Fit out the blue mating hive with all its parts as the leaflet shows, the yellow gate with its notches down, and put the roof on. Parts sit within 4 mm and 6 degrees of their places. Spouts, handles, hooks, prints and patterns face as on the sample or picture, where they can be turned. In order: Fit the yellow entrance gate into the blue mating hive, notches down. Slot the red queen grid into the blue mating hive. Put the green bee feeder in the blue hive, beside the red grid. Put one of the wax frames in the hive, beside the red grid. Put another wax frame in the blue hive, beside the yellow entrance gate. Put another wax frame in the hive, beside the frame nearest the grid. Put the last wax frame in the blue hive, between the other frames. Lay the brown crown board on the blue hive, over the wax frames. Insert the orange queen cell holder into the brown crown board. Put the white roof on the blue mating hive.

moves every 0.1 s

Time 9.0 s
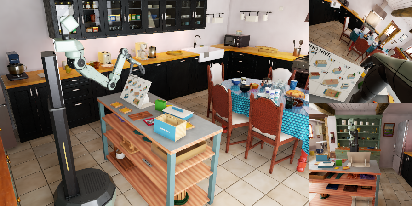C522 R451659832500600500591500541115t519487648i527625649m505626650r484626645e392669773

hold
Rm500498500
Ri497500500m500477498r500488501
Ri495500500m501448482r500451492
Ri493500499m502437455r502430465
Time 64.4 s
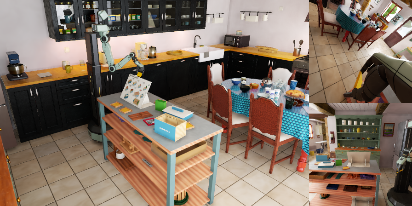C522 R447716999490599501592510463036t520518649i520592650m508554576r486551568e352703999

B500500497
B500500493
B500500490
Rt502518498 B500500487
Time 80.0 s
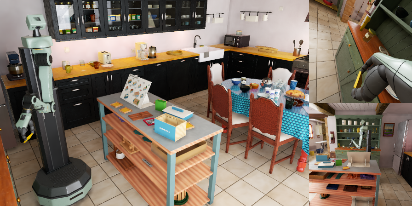C522 R274716622499599510480510403036t521518649i520593650m508554576r486551568e271703719

B559503551
B556503549
B554503548
B552503545
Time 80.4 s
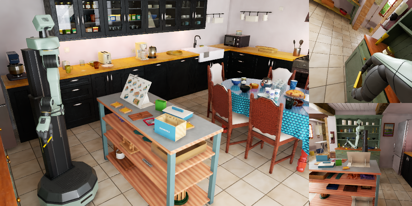C522 R315716610498599510496510401036t521518649i520593650m508554576r486551568e296703705

B550502542
B546502539
B543502537
B540502534
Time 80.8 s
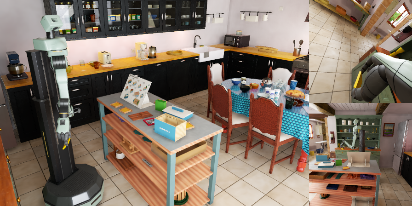C522 R349716605496599510510510401036t521518649i520593650m508554576r486551568e317703697

B537501530
B534501527
R499500500 B531501525
B527501522
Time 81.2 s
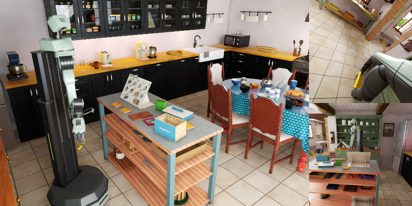C522 R375716605495599509520510402036t521518649i520593650m508554576r486551568e334703693

B523500517
R498499500 B519500513
B515500512
B511500510
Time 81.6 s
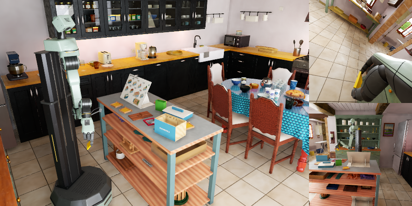C522 R388716605495599509525510404036t521518649i520593650m508554576r486551568e344703691

B507500507
B503500505
B500500506
B500500510
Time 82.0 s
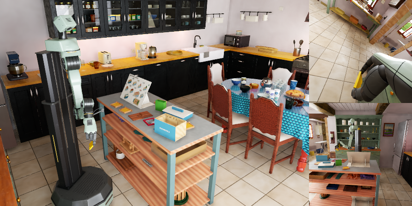C522 R391716605495599509526510404036t521518649i520593650m508554576r486551568e346703690

B501500517
B502500524
R502500501 B502500529
B502500534
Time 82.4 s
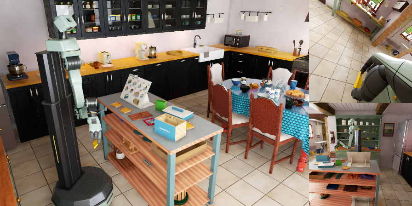C522 R399716610494599508532510406036t521518649i520593650m508554576r486551568e348703692

B502500540
B503500545
B503500549
B503500553
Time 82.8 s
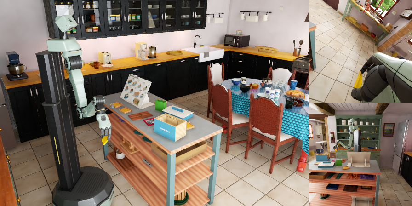C522 R413716622493599508545510411036t521518649i520593650m508554576r486551568e351703696

R501500500 B504500558
B504500561
B504500563
R500500501 B504501565
